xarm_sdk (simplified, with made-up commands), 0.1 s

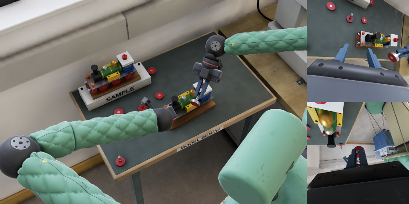R 580 -337 203, -24 69 -69, -94 -33 0, 9. L 615 -161 191, 44 -40 -80, -33 -90 27, 55. Base. Camera -73 438 1552, 45 -37 -81, -67 -74 -4
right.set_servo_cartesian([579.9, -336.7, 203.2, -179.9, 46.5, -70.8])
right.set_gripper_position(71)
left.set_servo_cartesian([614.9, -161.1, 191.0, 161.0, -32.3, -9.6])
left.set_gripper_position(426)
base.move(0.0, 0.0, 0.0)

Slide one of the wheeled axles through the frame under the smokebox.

right.set_servo_cartesian([580.2, -339.2, 212.7, -179.7, 51.5, -70.6])
right.set_gripper_position(3)
left.set_servo_cartesian([604.6, -181.7, 193.8, 161.7, -36.8, -19.0])
